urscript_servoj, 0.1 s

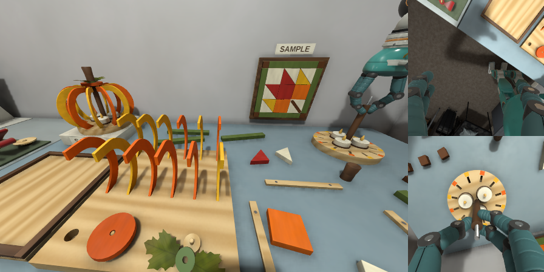R joints 16 109 -28 86 111 -70 -54, 337 -621 117, -1 0 -100, 70 72 -1, 2, tips 0 -12 144, 12 10 146, -12 3 144. L joints 107 110 -70 124 -61 101 -49, 299 371 316, 0 0 -100, 0 -100 0, 126, tips 0 75 145, 12 -74 147, -12 -74 147. Torso joints 475. Base. Head -25 29. Camera 190 -39 234, 79 -37 -48, -43 -90 0
servoj([0.2850, 1.8975, -0.4895, 1.4978, 1.9370, -1.2300, -0.9462]) # right
rq_move(251) # right
set_thumb([0.000, -0.012, 0.144]) # right
set_index([0.012, 0.010, 0.146]) # right
set_middle([-0.012, 0.003, 0.144]) # right
servoj([1.8669, 1.9240, -1.2256, 2.1617, -1.0629, 1.7690, -0.8552]) # left
rq_move(0) # left
set_thumb([0.000, 0.075, 0.145]) # left
set_index([0.012, -0.074, 0.147]) # left
set_middle([-0.012, -0.074, 0.147]) # left
set_torso([0.475])
set_base([0.000, 0.000, 0.0000])
set_head([-0.4408, 0.4989])

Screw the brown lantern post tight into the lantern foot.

servoj([0.2879, 1.8932, -0.4933, 1.5001, 1.9342, -1.2292, -0.5941]) # right
rq_move(255) # right
set_thumb([0.000, 0.003, 0.136]) # right
set_index([0.012, -0.005, 0.140]) # right
set_middle([-0.012, -0.005, 0.141]) # right
servoj([1.8667, 1.9230, -1.2259, 2.1608, -1.0633, 1.7689, -0.8551]) # left
